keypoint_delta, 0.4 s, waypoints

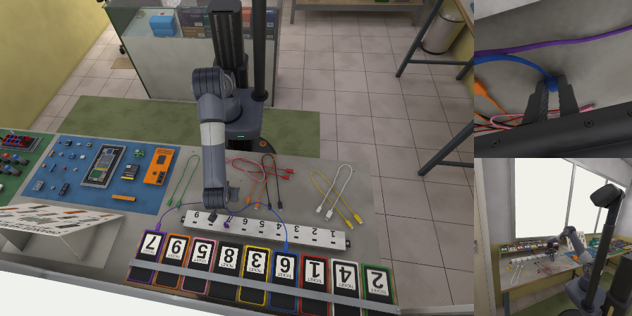R -108 894 421, 6 86 50, -99 0 12, 16. Base. Camera 908, -7 84 54, 100 8 0

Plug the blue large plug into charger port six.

R500495500484500501515500497 B500500500
